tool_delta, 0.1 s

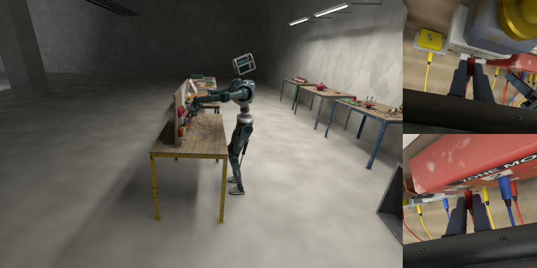R -124 712 2123, -49 79 -35, 4 42 90, 11. L -130 603 1954, -48 86 20, 4 -20 98, 11. Base. Camera 835, 1 38 93, 100 -2 0

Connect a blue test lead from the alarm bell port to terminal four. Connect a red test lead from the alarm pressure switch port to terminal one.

R513501507500502500489 L513500507500503500489 B500500500
